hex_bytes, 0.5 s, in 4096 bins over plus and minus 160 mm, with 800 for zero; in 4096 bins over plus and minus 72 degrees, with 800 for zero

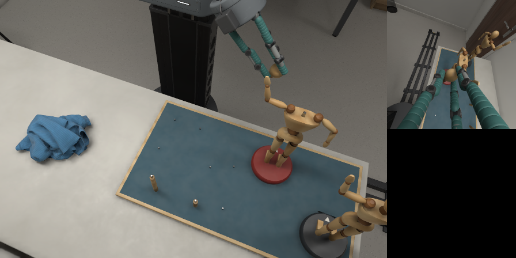R 194 509 448, 59 71 -37, 35 -64 -69, 35. Base. Camera 891, 1 87 49, 100 -1 0

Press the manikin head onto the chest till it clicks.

84EC1C8966778DE5F2FFF800800800
